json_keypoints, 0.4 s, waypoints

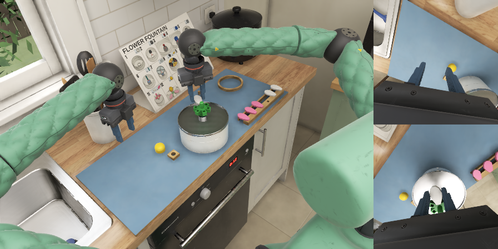R 724 -1 166, 0 -1 -100, -15 -99 1, 29. L 685 281 160, -1 0 -100, 56 -83 0, 50. Camera -57 337 799, 70 -26 -67, -42 -90 -10
{"right": {"points": [723.9, -0.6, 285.7, 727.3, 22.9, 165.5, 719.8, -25.9, 165.8]}, "left": {"points": [685.9, 280.6, 279.5, 705.1, 251.7, 159.4, 665.5, 309.8, 159.7]}}

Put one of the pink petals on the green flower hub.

{"right": {"points": [724.3, -3.8, 294.3, 728.9, 27.9, 174.3, 719.3, -35.1, 174.2]}, "left": {"points": [685.8, 281.4, 279.3, 704.9, 252.5, 159.2, 665.4, 310.5, 159.5]}}
